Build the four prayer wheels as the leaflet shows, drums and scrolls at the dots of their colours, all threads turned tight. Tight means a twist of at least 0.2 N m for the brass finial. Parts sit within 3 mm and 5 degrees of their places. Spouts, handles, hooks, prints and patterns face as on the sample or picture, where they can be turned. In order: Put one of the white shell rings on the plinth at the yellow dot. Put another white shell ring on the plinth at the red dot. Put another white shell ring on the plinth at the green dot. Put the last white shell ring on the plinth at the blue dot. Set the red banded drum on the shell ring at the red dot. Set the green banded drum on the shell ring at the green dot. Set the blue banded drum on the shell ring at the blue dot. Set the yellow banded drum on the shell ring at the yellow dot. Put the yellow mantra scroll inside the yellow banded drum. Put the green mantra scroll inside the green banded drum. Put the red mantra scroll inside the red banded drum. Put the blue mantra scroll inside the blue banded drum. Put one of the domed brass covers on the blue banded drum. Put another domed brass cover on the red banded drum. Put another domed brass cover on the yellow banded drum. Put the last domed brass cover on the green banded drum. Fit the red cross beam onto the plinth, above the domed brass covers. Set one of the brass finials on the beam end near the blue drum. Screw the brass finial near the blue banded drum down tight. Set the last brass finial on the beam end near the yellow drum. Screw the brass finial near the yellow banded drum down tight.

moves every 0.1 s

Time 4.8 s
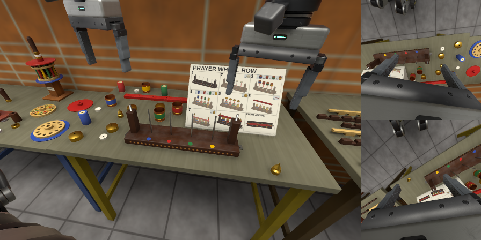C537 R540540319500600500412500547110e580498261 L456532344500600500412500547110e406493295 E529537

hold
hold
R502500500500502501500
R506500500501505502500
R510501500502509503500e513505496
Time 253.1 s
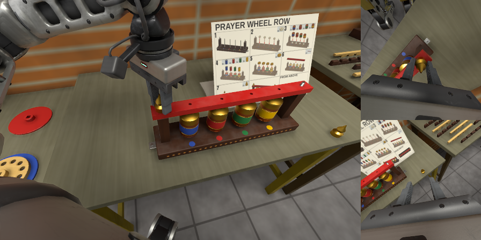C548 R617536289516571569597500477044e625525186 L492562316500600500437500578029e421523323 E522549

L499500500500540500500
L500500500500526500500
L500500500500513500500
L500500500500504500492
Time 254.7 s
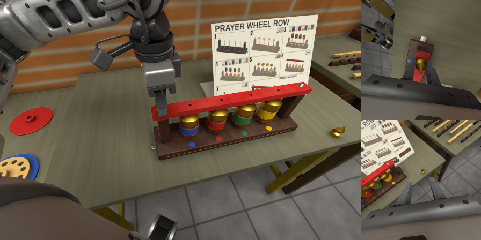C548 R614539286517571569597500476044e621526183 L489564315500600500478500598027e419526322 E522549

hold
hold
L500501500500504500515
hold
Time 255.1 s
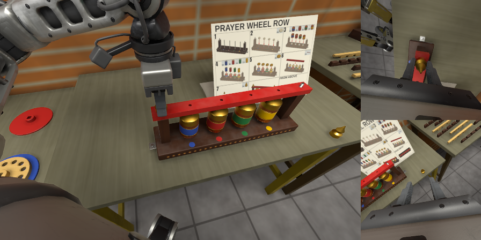C548 R614539286517571569597500476044e621526183 L489564315500600500484500599042e419527322 E522549

hold
hold
R500500501 L500499500
R501501506 L500493500
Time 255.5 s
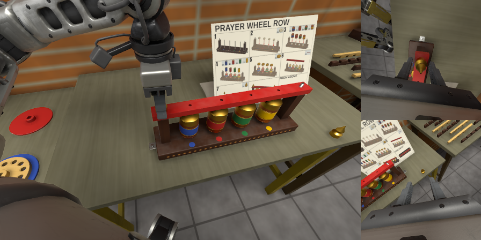C548 R614539286517571569597500476044e621526183 L489564315500600500486500599042e419527322 E522549

R503505513499500500500 L500485500
R506515522494500501500 L500474501
R507525528489501503500 L499468501500499501500e503480500
R507532529485501504500 L498474502500496501500e500479498
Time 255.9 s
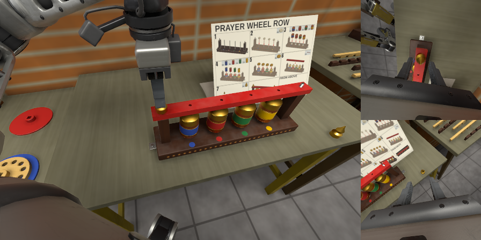C548 R617545295516577562597500475044e625527195 L489554315500600500486500599042e421521322 E522549

R506534526483501504503 L496484503500492501500e499485497
R505534523482501504500 L494490505499487502500e498489497
R505533522482501504500 L493493505499483503500e497487496
R505532521482502505500 L494494504499482504500e498488497
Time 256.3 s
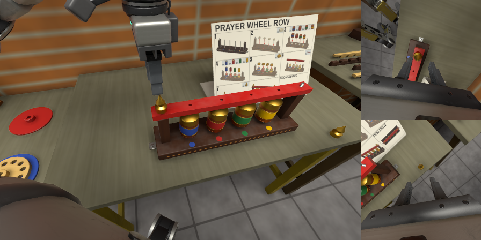C548 R619560306510591539597500474047e627529216 L487548317497600499468500595042e420515321 E522549

R505533520482502505500 L494495504499482504500e498487496
R505534520482501505500 L494496504498482503500e497487495
R505535521483501504500 L494496504498482503500e497490496
R505535522485501504500 L494496504498482503500e497488495
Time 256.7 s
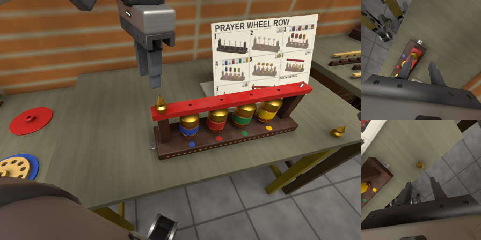C548 R621575315503599512596500472047e622531237 L484546319492600495443500582042e419510319 E522549

R505533521487501503500 L495497504498482503500e497489495
R504524516493501502500 L495497504497481502500e497493496
R503514511498500500500 L495497503497482502500e497498498
R503506505 L495497503498482502500
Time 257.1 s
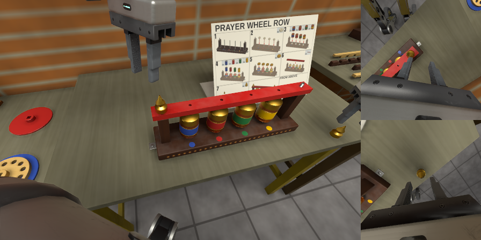C548 R623586322500600499596500472047e615534251 L482545320491599488422500563042e417507317 E522549

R502503503 L496498503497482502500
L496497503497482502500
L496497503497482502500
R500500500 L496498503497481501500
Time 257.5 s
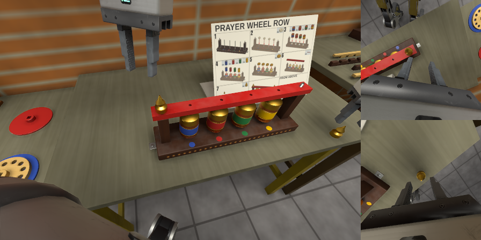C548 R623587323500600500596500472047e615534252 L480544322492598482408500539042e416507317 E522549

L496498503496482501500
L496498503496482501500
L496498502496482501500
L497498503497482500500e493498495
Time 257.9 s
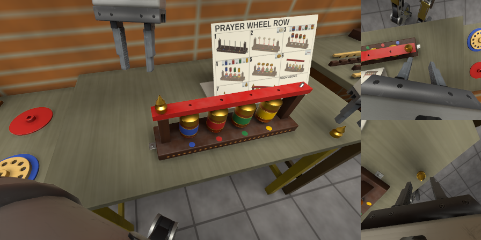C548 R623587323500600500596500472047e615535252 L478543323497597474401500512042e414508316 E522549

L497498503497482500500
L497498503497482500500
L497498503496482500500
L497498503496481499500
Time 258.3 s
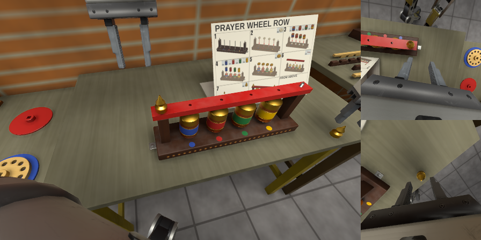C548 R623587323500600500596500472047e615535251 L477542324505595470401500484042e410508314 E522549

L498499503497481499500
L498499504497482499500
L498498504497482499500
L497498504497482498500
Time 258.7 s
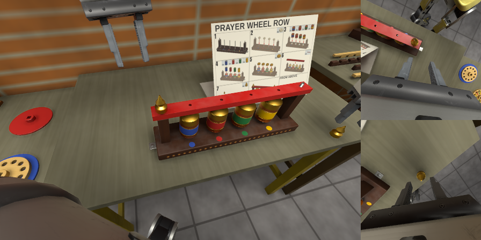C548 R623587323500600500596500472047e615534251 L476541326515593468410500457042e406510311 E522549

L498498504497482498500
L498498504497482498500
L498498504497482498500e489501491
L497499504497482497500
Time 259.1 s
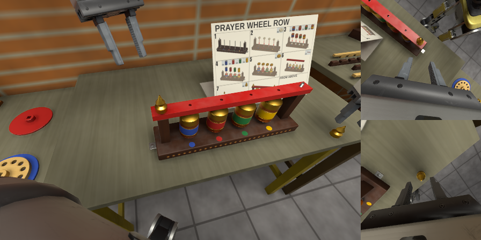C548 R623587323500600500596500472047e615534251 L475540328527591469425500433042e402511308 E522549

L498499505498482497500
L498499505498482497500
L498498505498482497500
L497498506498482497500
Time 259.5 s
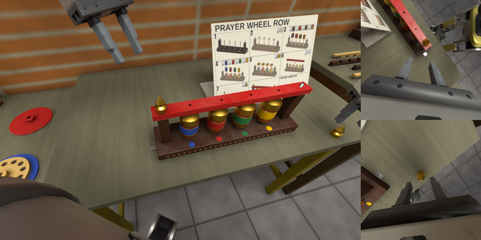C548 R623587323500600500596500472047e615535251 L474540330539589475447500415042e397514304 E522549

L497498506499482497500
L497499506499482497500
L497499506499481497500
L497499506499481497500
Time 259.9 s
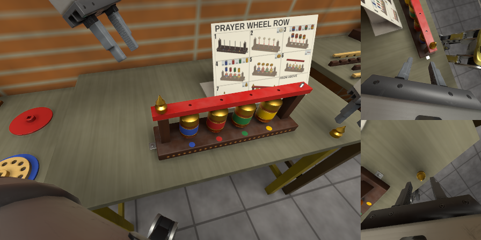C548 R623587323500600500596500472047e615535252 L473539333549586486473500404042e392517300 E522549

L497499506499482496500
L496499507500482496500
L496499507500482496500
L496498507500482496500
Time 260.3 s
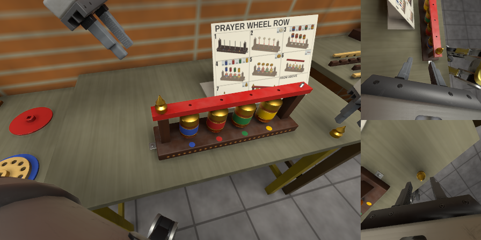C548 R623587323500600500596500472047e615535251 L471539336556583500500500400042e388520295 E522549

L496499507500482497500
L495499507501482497500
L495499508501482497500
L495499508501482496500
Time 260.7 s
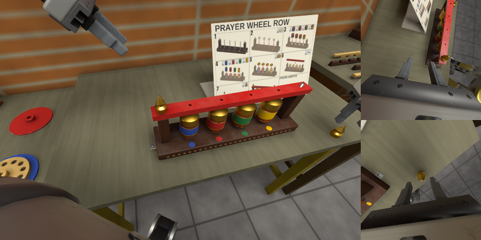C548 R623587323500600500596500472047e615535252 L469538339557580517528500404042e385523290 E522549

L495499508501482496500
L494499508502482497500
L493500508502481497500
L493500508502481497500
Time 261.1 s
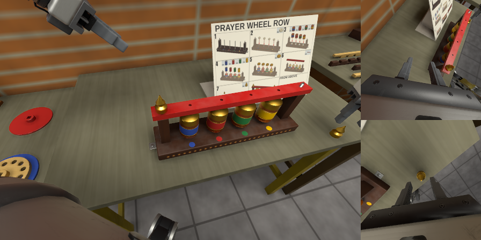C548 R623587323500600500596500472047e615535252 L467538342554577535554500416042e383526286 E522549

L492500508502482497500
L492500508502482497500
L492500509502482498500
L491500509503482498500
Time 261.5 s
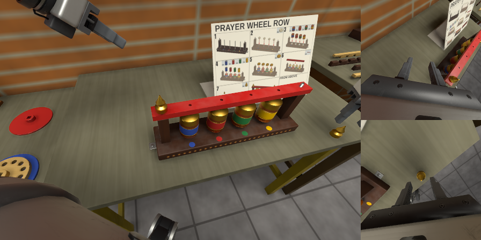C548 R623587323500600500596500472047e615535252 L463538346545573551575500434042e382527284 E522549

L491501509503483498500
L491502509502489499500
L491503508501495500500
L494502505
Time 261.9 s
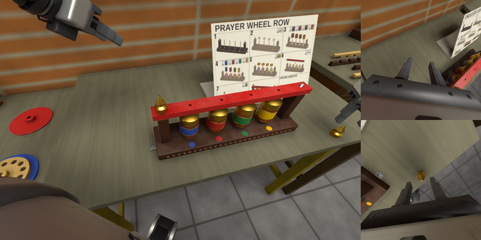C548 R623587323500600500596500472047e615535251 L459539350537571561585500448042e381528284 E522549

hold
hold
hold
R500505500
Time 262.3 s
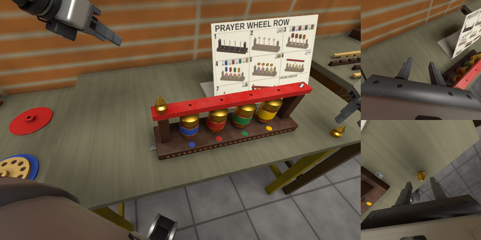C548 R623587323500600500596500472047e615535251 L459539350537571561585500448042e381528283 E522549

R500512499
R501521499
R501526499
R500522500
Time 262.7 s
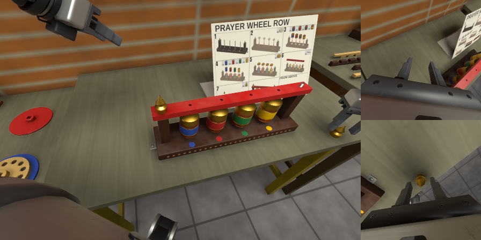C548 R624596322500600499596500472047e615538251 L459539350537571561585500448042e381528283 E522549

R500516500
R500511501
R500508500
R499504500
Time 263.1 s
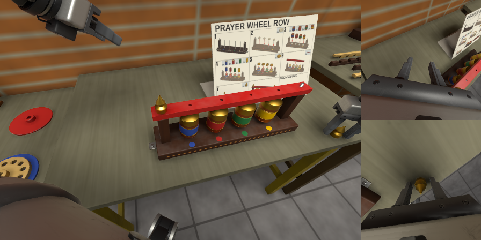C548 R624601323500600500596500472047e614540252 L459539350537571561585500448042e381528283 E522549

hold
hold
R500500500500500500493
hold
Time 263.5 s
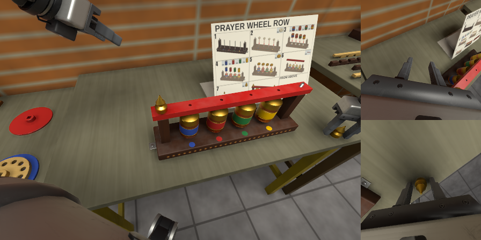C548 R623601323500600500596500472040e614541251 L459539350537571561585500448042e381528283 E522549

R500500500500500500493
R500499500500500500493
R500499500500500500493
R500500500500500500493
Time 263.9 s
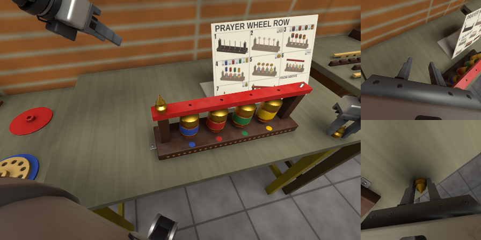C548 R623601323500600500596500472026e614540251 L459539350537571561585500448042e381528283 E522549

R500500500500500500493
R500500500500500500493
hold
R500500500500500500493
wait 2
R500494500
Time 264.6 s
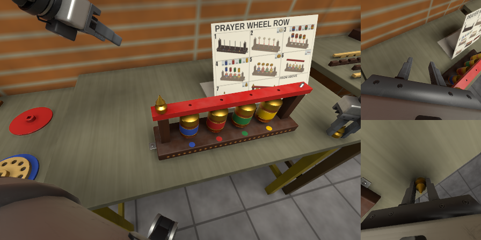C548 R623601323500600500596500472026e614540251 L459539350537571561585500448042e381528283 E522549

R500486500
R499473501
R496462502
R491455504
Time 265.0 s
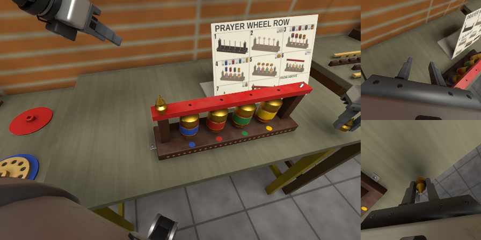C548 R623590323500600500596500472026e615536251 L459539350537571561585500448042e381528283 E522549

R485454505
R478456508
R473458510
R468463512
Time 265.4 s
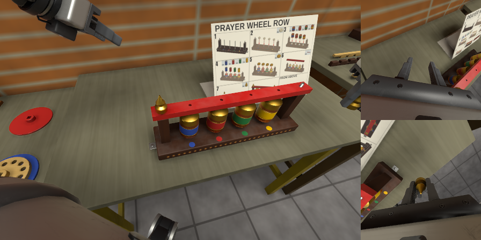C548 R614570326500600500596500472026e612528255 L459539350537571561585500448042e381528283 E522549

R463468513
R459474515
R457480516
R458488516
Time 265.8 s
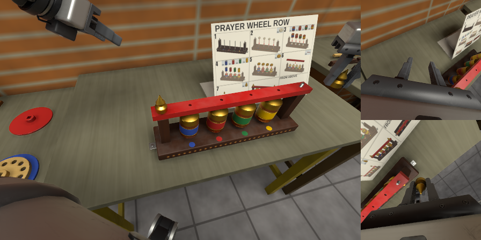C548 R596558333500600500596500472026e605522264 L459539350537571561585500448042e381528283 E522549

R462495514
R474500509
R486503505
R494503503
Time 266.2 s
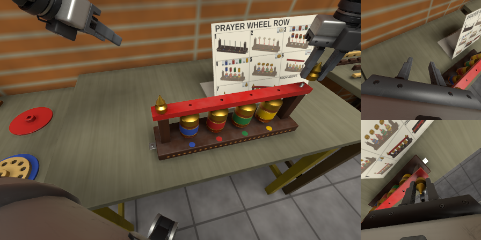C548 R584558337500600500596500472026e599521269 L459539350537571561585500448042e381528283 E522549

R497502502
hold
hold
R500500500
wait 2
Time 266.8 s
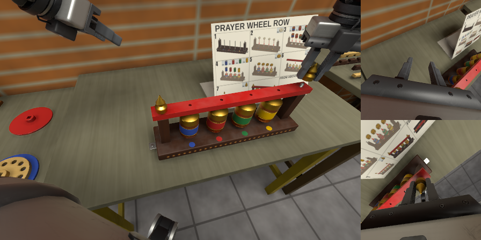C548 R583558338500600500596500472026e598521270 L459539350537571561585500448042e381528283 E522549

R500502499
R499504499
R500506500
R500507500
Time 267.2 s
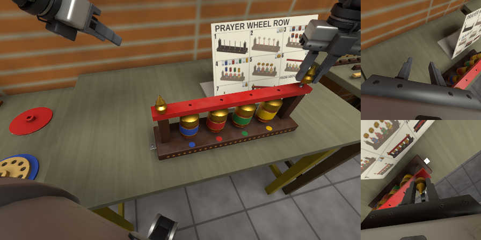C548 R583560338500600500596500472026e599522269 L459539350537571561585500448042e381528283 E522549

R500507500
R500507500
R500506500
R500505500
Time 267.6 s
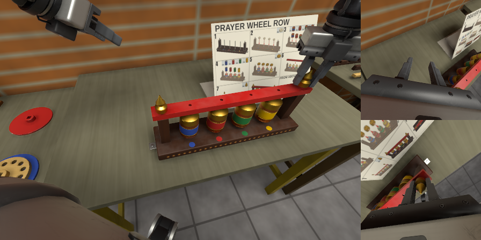C548 R583563338500600500596500472026e599524269 L459539350537571561585500448042e381528283 E522549

hold
hold
R500501500500508500500
R500501500500518500500
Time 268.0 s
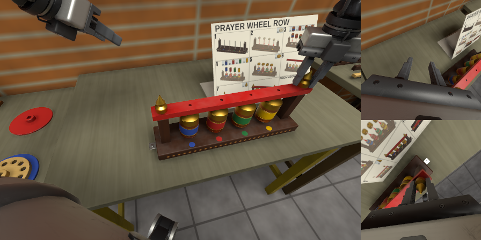C548 R583563338500600500593500464026e599524269 L459539350537571561585500448042e381528283 E522549

R500501500500533500500
R500501500500546500500
R500501500500552500500
R500501500500553500500
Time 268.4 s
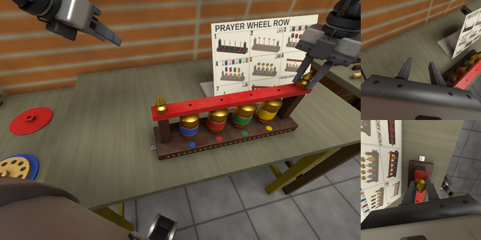C548 R583563338500600500549500413026e599524269 L459539350537571561585500448042e381528283 E522549

R500501500500553500500
R500501499500554500500
R500501499500554499500
R500501499500553499500
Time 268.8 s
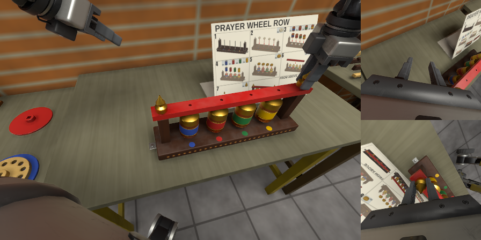C548 R583563338500600500470500405026e599525269 L459539350537571561585500448042e381528283 E522549

R500501499500553499500
R500500499500551499500
R500500499499539499500e498506501
R500501499499523499511
